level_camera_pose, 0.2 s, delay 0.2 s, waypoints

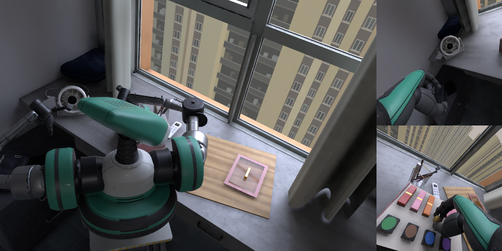R -100 1102 1208, -3 100 -1, 88 3 47, 8, tips 15 34 124, 24 59 126, 6 55 125, -10 43 56, -22 42 51. L -477 1016 1019, 1 100 0, 42 0 -91, 23, tips 15 -21 124, 15 -73 126, 7 -44 74, -10 -40 66, -22 -39 60. Base. Camera 2046, 8 67 74, 99 -13 0
R475775552497600499588503547008t500500500i500500500m500500500r500500500l500500500 L381754505501600500542500409023t500500500i500500500m500500500r500500500l500500500 B500500500

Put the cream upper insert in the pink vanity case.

R475778554497600499588503548001t502519493i497486494m500496499r500499500 L381754505501600500542500409024r500500499l501500500
